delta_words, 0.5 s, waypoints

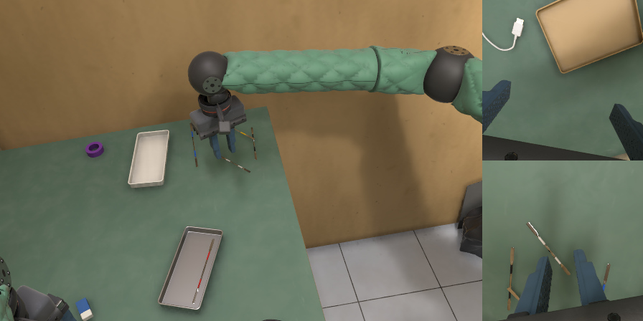R -123 762 826, 0 100 0, -89 0 -46, 26. L -325 610 263, 0 100 0, -44 0 -90, 110. Camera 826, -8 69 72, 99 11 0

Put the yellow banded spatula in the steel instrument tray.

R right 21 down 13 away 133 ccw 19 L away 1 tipaway 0
